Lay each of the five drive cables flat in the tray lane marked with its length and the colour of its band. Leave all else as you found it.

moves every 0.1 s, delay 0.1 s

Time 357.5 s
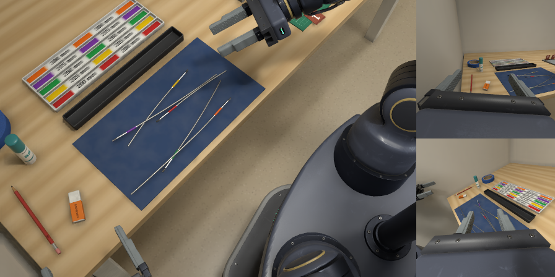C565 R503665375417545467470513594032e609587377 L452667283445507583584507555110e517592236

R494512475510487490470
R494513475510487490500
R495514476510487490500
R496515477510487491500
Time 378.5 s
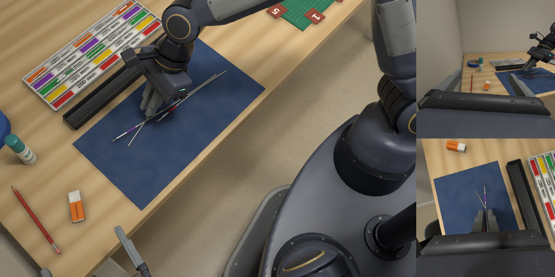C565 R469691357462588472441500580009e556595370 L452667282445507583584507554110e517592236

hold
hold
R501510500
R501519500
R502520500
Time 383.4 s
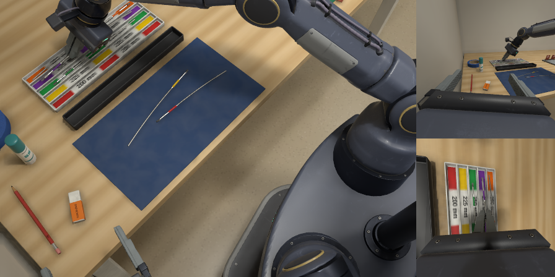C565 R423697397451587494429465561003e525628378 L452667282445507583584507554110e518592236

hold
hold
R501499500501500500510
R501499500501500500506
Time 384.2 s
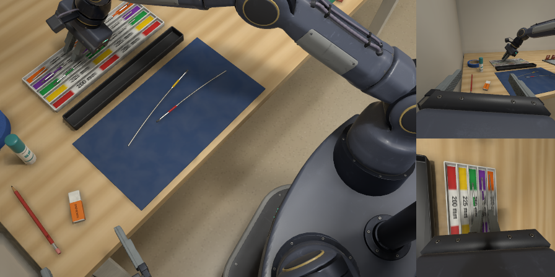C565 R423697397451587494429464561007e525628377 L452667282445507583584507555110e518592236

hold
hold
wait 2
R505483498498499499500
R512469494497499498511
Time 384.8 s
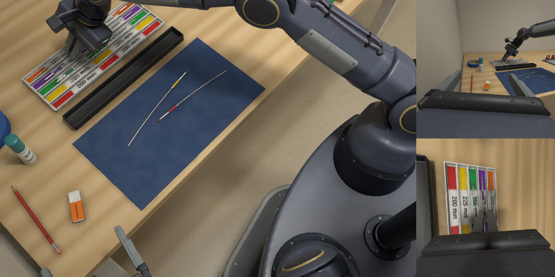C565 R424693396452587493428466561007e526628377 L452667282445507583584507554110e518592236

R525467487495498497500
R538479479493497495500
R546489475492496494500
R549495473491496494500e532468507
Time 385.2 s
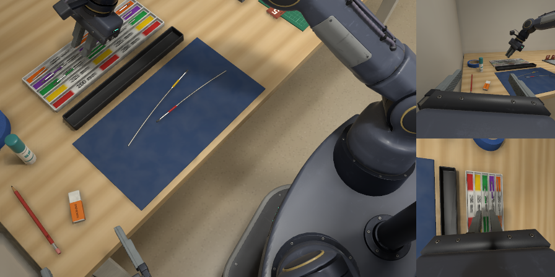C565 R437685389457589484425474560018e535614377 L452667282445507583584507554110e518592236

R550499473491496494500
R550500474492496494500
R549501473492496494500
R548503473492496494500
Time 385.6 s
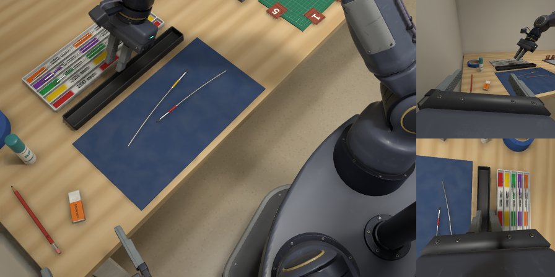C565 R459685377466589471419489558018e548603380 L452667282445507583584507554110e518592236

R543507476492497494500
R539511479493497495500
R530514485495498496500
R521515489497498497500
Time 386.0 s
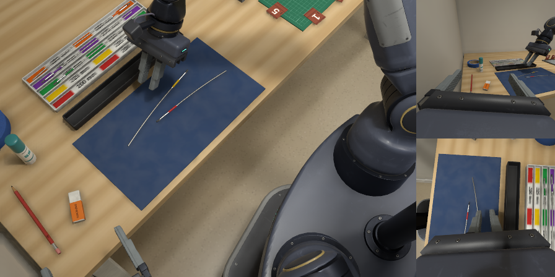C565 R472689369472589463417498556018e556599381 L452667282445507583584507554110e518592236

R511511495
R505505498
R502501500499500500500
hold
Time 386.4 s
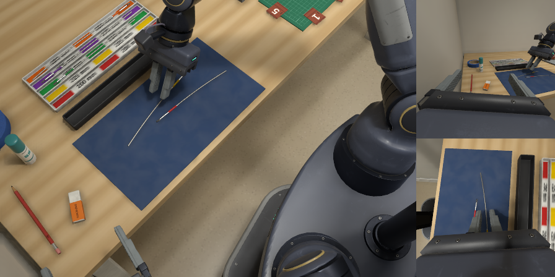C565 R475692368474588461417500555018e556599382 L452667282445507583584507554110e518592236

hold
hold
R501509500
R501519500
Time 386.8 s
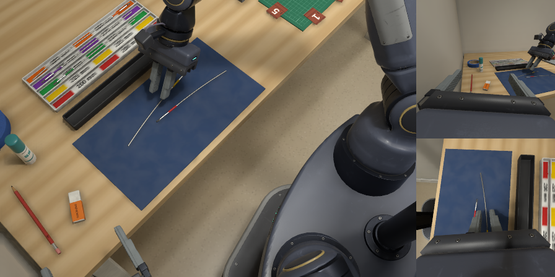C565 R475695368474588461417500555018e556599382 L452667282445507583584507555110e518592236

R501520500
R501513500
R501507500
hold
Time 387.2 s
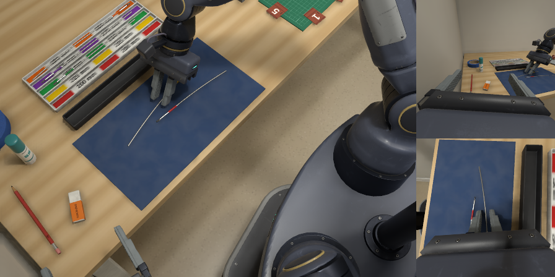C565 R475700368474588461417500555018e553602384 L452667282445507583584507554110e518592236

hold
R501499500500500500488
hold
hold
hold
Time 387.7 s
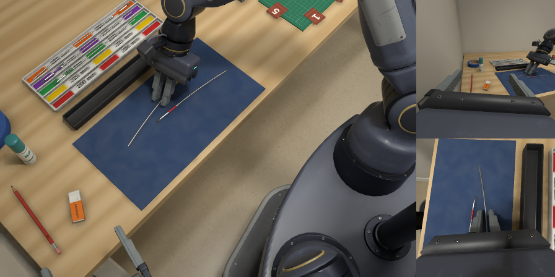C565 R475700368474588461417500555003e553602384 L452667282445507583584507555110e518592236

hold
hold
R500487501500500500497
R498474503501501501500
R491463509502502503500
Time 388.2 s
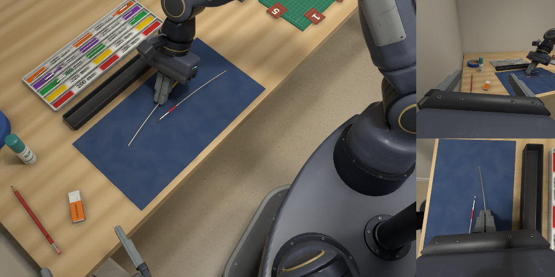C565 R474697368474588461417500555001e555600383 L452667282445507583584507554110e518592236

R482463518502504504500
R470473530502505505500
R463488537502506506508
R460498540502506506500
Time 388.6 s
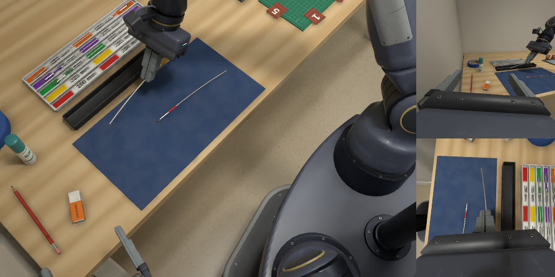C565 R463684379465587466421492561001e553601383 L452667282445507583584507555110e518592236

R460501540503506506500
R463506537503505506508
R468511533502505505500
R476515525501503504500
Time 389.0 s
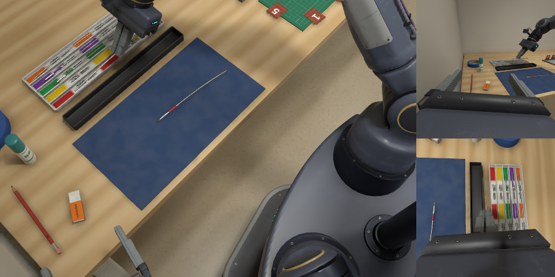C565 R449686393458586471426486565002e543611387 L452667282445507583584507555110e518592236

R483515518501502503500
R492510509
R497504503
hold
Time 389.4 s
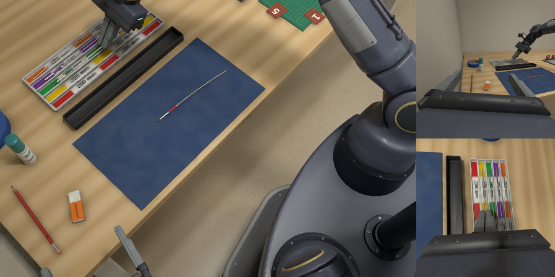C565 R442691399455585473428483567003e539617389 L452667282445507583584507555110e518592236

hold
hold
hold
hold
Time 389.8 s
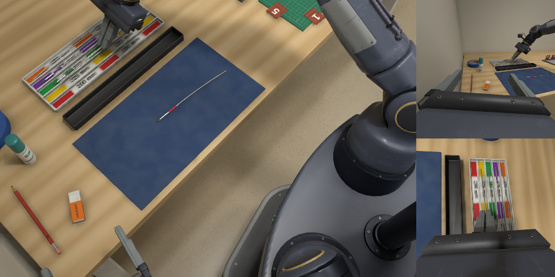C565 R442691399455585473428483567003e539617389 L452667282445507583584507555110e518592236

hold
R501506501
R500512502
R500514503
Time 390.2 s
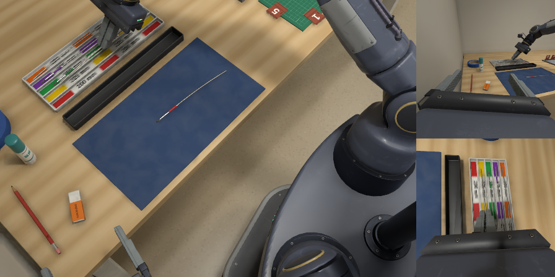C565 R442693399455585473428483567003e538618389 L452667282445507583584507555110e518592236

R500509502
R500504501
hold
hold
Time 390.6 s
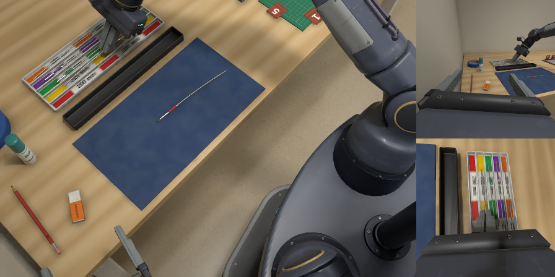C565 R442697400455585473428483567003e537620390 L452667282445507583584507554110e518592236

hold
R501499500500500500510
R501499500500500500506
hold
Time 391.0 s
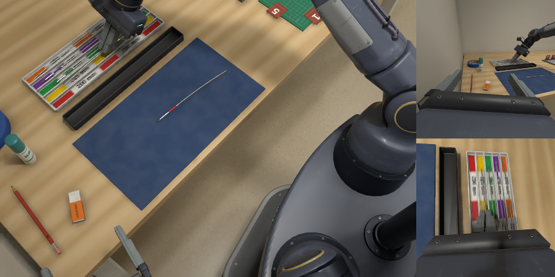C565 R442697400455585473428483567003e537620390 L452667282445507583584507555110e518592236

hold
hold
hold
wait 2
R506481496
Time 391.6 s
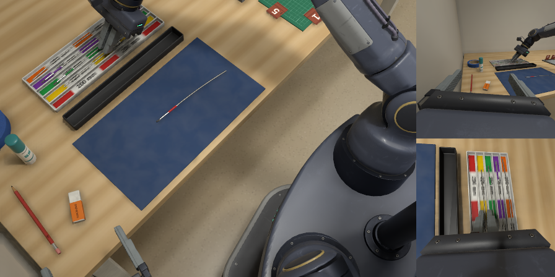C565 R442697400455585473428483567007e537620390 L452667282445507583584507555110e518592236

R514466491499501498512
R529465481498502497500
R542480473497502495500
R550490467497502495500
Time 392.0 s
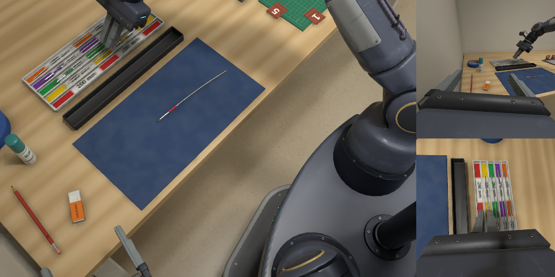C565 R449686395456586472429486569009e547608386 L452667282445507583584507554110e518592236

R551497466497502495500
R550501466497502495500
R550502467497502495500
R548505468498502495500
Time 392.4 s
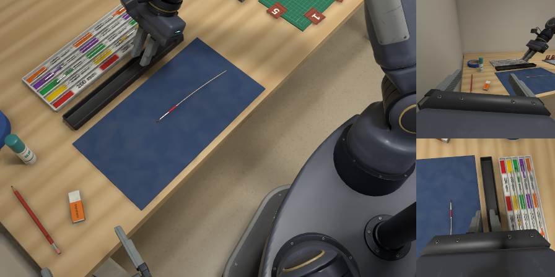C565 R472685379462587470431494572019e561596381 L452667282445507583584507554110e517592236

R543510472498502496500
R534515477498501496500
R524516485
R513512492499500498500
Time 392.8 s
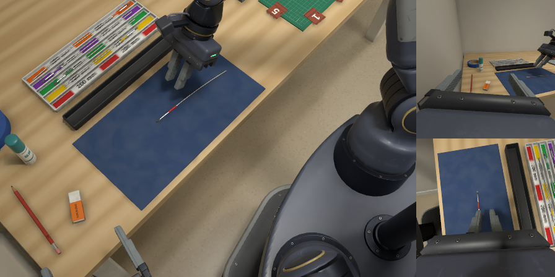C565 R485690370465588469432499573019e569592379 L452667282445507583584507554110e517592236

R505506497
hold
hold
hold
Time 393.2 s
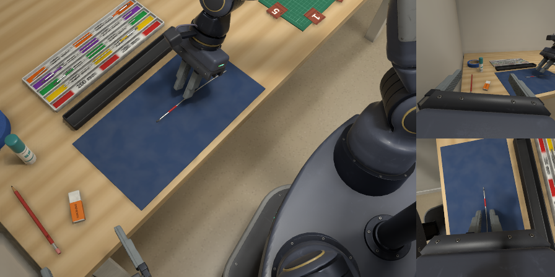C565 R487692369466588468432500573019e568592379 L452667282445507583584507554110e517592236

R501510500
R501519500500500501500
R501520500
R501513500
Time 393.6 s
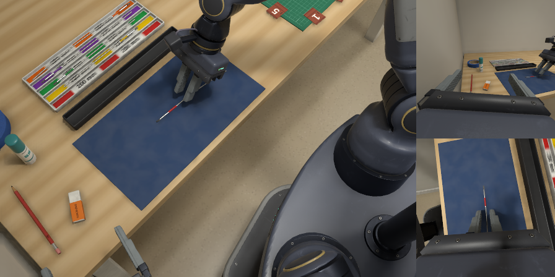C565 R487697369466588468432500573019e565594381 L452667282445507583584507555110e518592236

R502507500
hold
hold
R501499500500500500488
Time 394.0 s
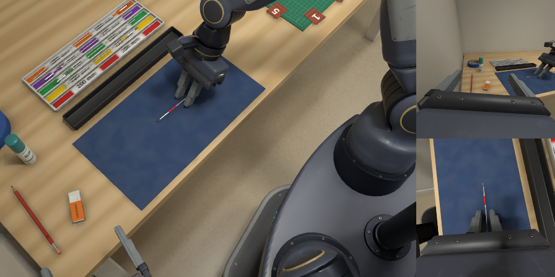C565 R487700369465588468432500573019e564594381 L452667282445507583584507555110e518592236

hold
hold
hold
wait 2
R501500500500500500497
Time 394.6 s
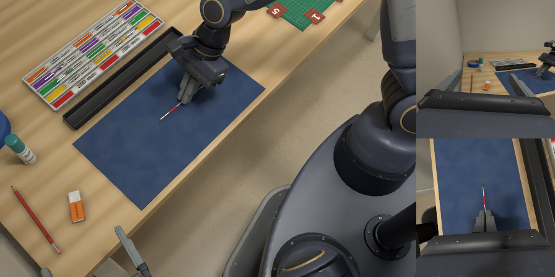C565 R487700369465588468432500573003e564594381 L452667282445507583584507554110e518592236

hold
R501499500500500500505
hold
hold
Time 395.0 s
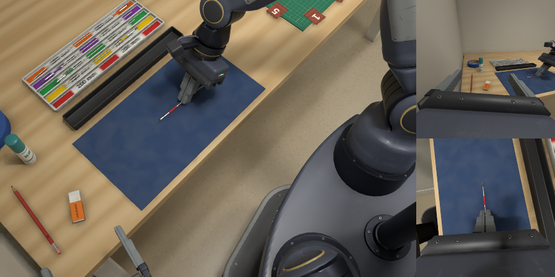C565 R487700369466588468432500573001e564594381 L452667282445507583584507555110e518592236

hold
R501500500
hold
hold
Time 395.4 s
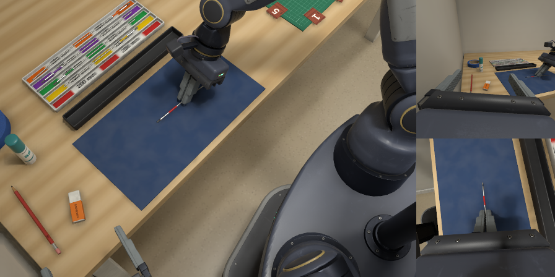C565 R487700369466588468432500573003e564594381 L452667282445507583584507555110e518592236

hold
R500488500500500500497
R498476501
R491464505502499501500
R482464509503498502508
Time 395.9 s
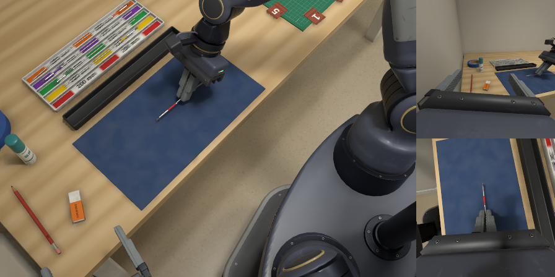C565 R487694369466588468432500573002e568592379 L452667282445507583584507554110e518592236

R467473515504498503497
R457486520504498503500
R452496521504498503500
R450499522505497503508e463522506
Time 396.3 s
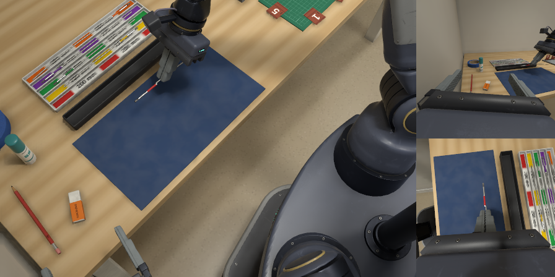C565 R469685377463589473430492571001e559596378 L452667282445507583584507555110e517592236

R451501522505497503500
R452502522504498503490
R457507519504498503500
R464512516504498503500
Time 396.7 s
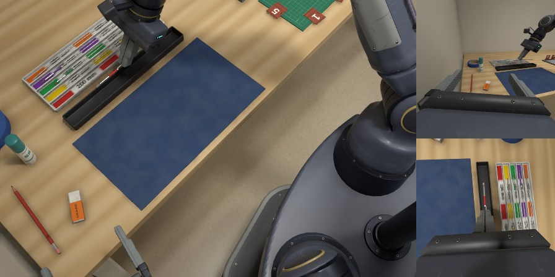C565 R452685385461589476428487568003e544607380 L452667282445507583584507555110e518592236

R473515513
R481514509501500502500
R490509504
R497504502
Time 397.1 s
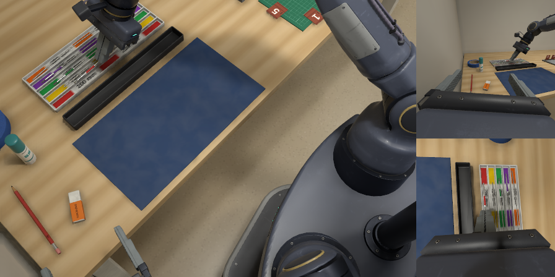C565 R441692389460589478427483566001e536615381 L452667282445507583584507555110e518592236

hold
hold
hold
hold
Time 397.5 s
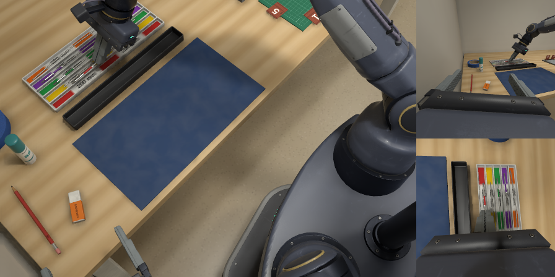C565 R440692389459589478427483566001e536615381 L452667282445507583584507555110e518592236

hold
R501505501
R501510501
R501512501
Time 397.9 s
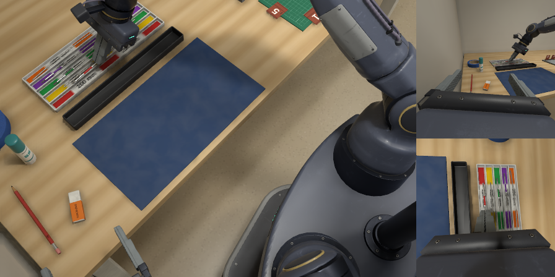C565 R441694389460589478427483566001e536616382 L452667282445507583584507555110e518592236

R501508501
R501504501
hold
hold
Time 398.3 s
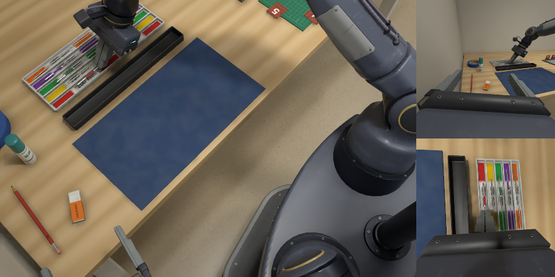C565 R440697390459589478427483566001e535617382 L452667282445507583584507554110e518592236

hold
R501499500500500500510
R501499500500500500508
hold
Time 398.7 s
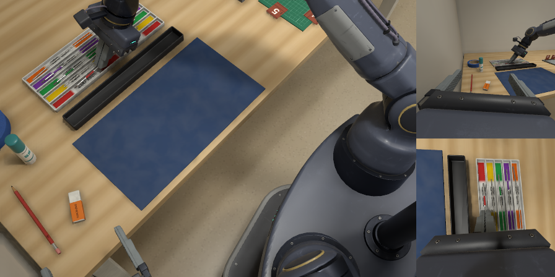C565 R440697390459589478427483566001e535617382 L452667282445507583584507555110e518592236

hold
hold
hold
hold
hold
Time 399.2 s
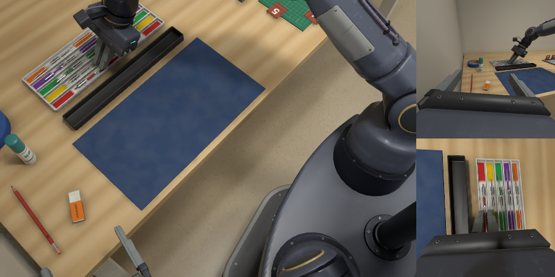C565 R440697390459589478427483566008e535617382 L452667282445507583584507555110e518592236

R503480499
R506460497500499501540
R511446493500499503540
R519448490499500503540
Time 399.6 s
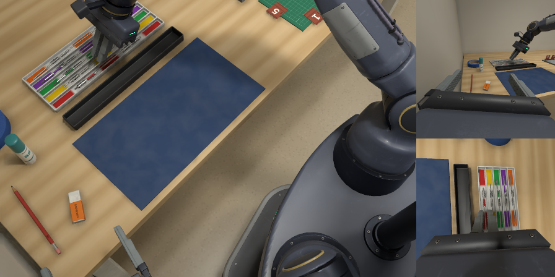C565 R442684388458588478427481566009e540611381 L452667282445507583584507554110e518592236

R528452486498500503540
R535456484498500503540
R536464483499499502540
R534471485499499502540
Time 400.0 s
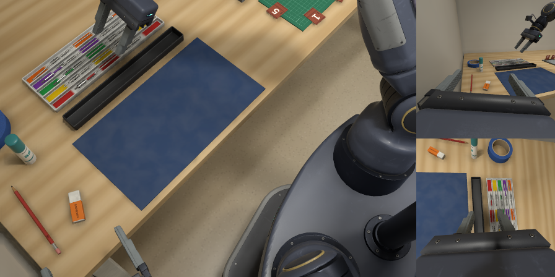C565 R456665381454586476428479566074e556597378 L452667282445507583584507554110e517592236

R528478487499499502540
R521483491499500501529
R512490495
hold
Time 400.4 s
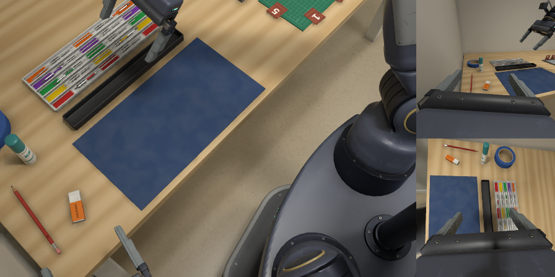C565 R463659378453585476428479566110e566592377 L452667282445507583584507554110e517592236

hold
hold
hold
hold
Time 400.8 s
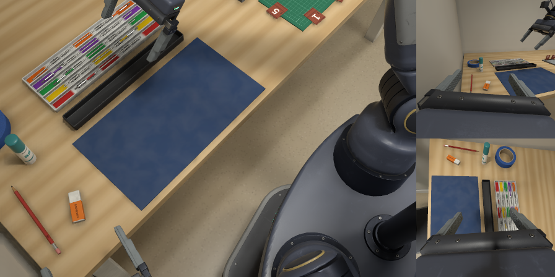C565 R463659378453585475428479566110e566592377 L452667282445507583584507554110e517592236

hold
hold
hold
hold
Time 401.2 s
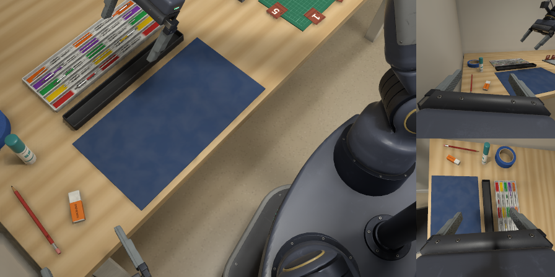C565 R463659378453585475428479566110e566592377 L452667282445507583584507554110e517592236

hold
hold
hold
hold
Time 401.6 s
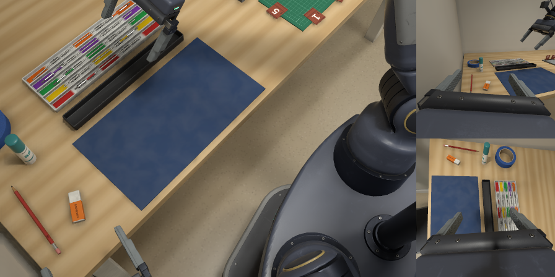C565 R463659378453585475428479566110e566592377 L452667282445507583584507554110e517592236

done
